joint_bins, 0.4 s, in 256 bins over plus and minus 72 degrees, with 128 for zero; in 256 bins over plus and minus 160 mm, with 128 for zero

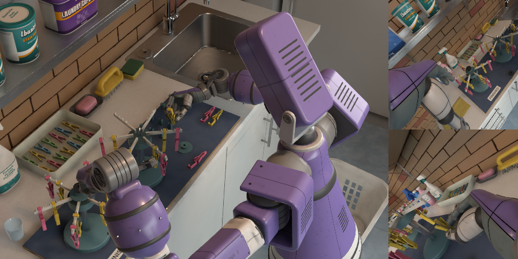R joints 44 47 -34 62 132 -59 -8, 518 -232 120, -14 95 -29, 99 13 -5, 7, tips 15 35 125, 24 56 125, 6 57 125, -10 42 56. L joints 91 82 -29 101 102 -105 1, 329 399 449, 0 0 -100, -92 39 0, 90, tips 15 6 124, 23 -99 125, 6 -99 125, -10 -40 66. Torso joints 533. Base. Camera -263 1072 1477, 35 -65 -68, -88 -48 1

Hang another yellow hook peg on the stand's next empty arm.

124 112 134 120 141 123 125 0 128 128 128 128 128 128 128 128 128 128 128 128 128 128 128 128 128 128 128 239 128 128 128 128 128 128 128 128 128 128 128 128 128 128 128 128
